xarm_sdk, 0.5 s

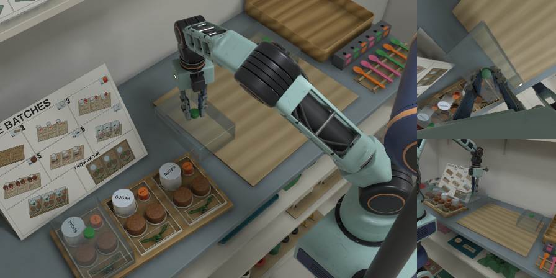R 562 59 164, 0 -1 -100, -39 -92 0, 26. Base. Camera -168 673 1251, 46 -42 -79, -67 -74 0
arm.set_servo_cartesian([562.5, 58.7, 164.4, 179.7, -0.3, -22.9])
arm.set_gripper_position(163)
base.move(0.0, 0.0, 0.0)

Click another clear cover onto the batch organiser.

arm.set_servo_cartesian([502.3, 165.6, 190.2, 179.5, 0.1, -25.2])
arm.set_gripper_position(109)
